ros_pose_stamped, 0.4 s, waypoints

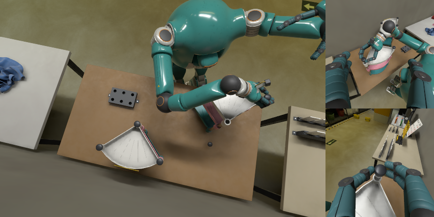R 458 138 444, 21 82 -53, 97 -10 22, 22, tips 0 -20 146, 12 19 146, -12 21 147. L 325 186 638, 41 -70 -58, -86 -51 0, 126, tips 0 75 145, 12 -74 147, -12 -74 147. Base. Camera 586 -337 1208, -21 4 -98, 20 98 -1
right_pose: {position: {x: 0.4581, y: 0.1383, z: 0.4438}, orientation: {x: -0.613, y: -0.623, z: -0.418, w: 0.247}}
right_gripper: {position: 0.0223}
right_thumb: {thumb_x: 0.0000, thumb_y: -0.0197, thumb_z: 0.1458}
right_index: {index_x: 0.0115, index_y: 0.0187, index_z: 0.1463}
right_middle: {middle_x: -0.0115, middle_y: 0.0206, middle_z: 0.1467}
left_pose: {position: {x: 0.3250, y: 0.1858, z: 0.6377}, orientation: {x: 0.771, y: -0.442, z: 0.398, w: 0.227}}
left_gripper: {position: 0.1261}
left_thumb: {thumb_x: 0.0000, thumb_y: 0.0751, thumb_z: 0.1454}
left_index: {index_x: 0.0115, index_y: -0.0741, index_z: 0.1465}
left_middle: {middle_x: -0.0115, middle_y: -0.0741, middle_z: 0.1465}
base: {forward: 0.0000, left: 0.0000, turn_left: 0.000}

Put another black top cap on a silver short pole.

right_pose: {position: {x: 0.4578, y: 0.1375, z: 0.4266}, orientation: {x: -0.607, y: -0.626, z: -0.427, w: 0.240}}
right_gripper: {position: 0.0187}
right_thumb: {thumb_x: 0.0000, thumb_y: -0.0178, thumb_z: 0.1453}
right_index: {index_x: 0.0115, index_y: 0.0183, index_z: 0.1464}
right_middle: {middle_x: -0.0115, middle_y: 0.0174, middle_z: 0.1459}
left_pose: {position: {x: 0.3250, y: 0.1861, z: 0.6376}, orientation: {x: 0.771, y: -0.442, z: 0.398, w: 0.227}}
